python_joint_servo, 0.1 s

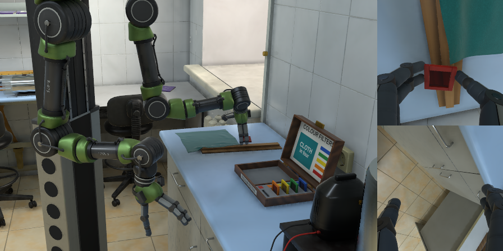R joints 0 -18 117 0 -107 0, 400 -219 42, 52 0 -85, 85 0 52, 126, tips 0 -75 146, 12 74 147, -12 74 147. L joints 32 2 98 -44 -84 -98, 406 533 59, 9 16 -98, -39 92 11, 45, tips 0 31 145, 12 -31 147, -12 -31 147. Torso joints 781. Base. Camera 915 -1230 759, -38 86 -33, 91 41 1
right.servo_j([-0.001, -0.320, 2.039, 0.001, -1.866, -0.001])
right.gripper.move(0.126)
right.move_thumb(0.000, -0.075, 0.146)
right.move_index(0.012, 0.074, 0.147)
right.move_middle(-0.012, 0.074, 0.147)
left.servo_j([0.565, 0.029, 1.715, -0.775, -1.460, -1.714])
left.gripper.move(0.045)
left.move_thumb(0.000, 0.031, 0.145)
left.move_index(0.012, -0.031, 0.147)
left.move_middle(-0.012, -0.031, 0.147)
torso.move(0.781)
base.move(0.000, 0.000, 0.000)

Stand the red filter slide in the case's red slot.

left.servo_j([0.360, -0.082, 1.846, -0.954, -1.330, -1.789])
left.gripper.move(0.031)
left.move_thumb(0.000, 0.022, 0.144)
left.move_index(0.012, -0.024, 0.146)
left.move_middle(-0.012, -0.023, 0.145)
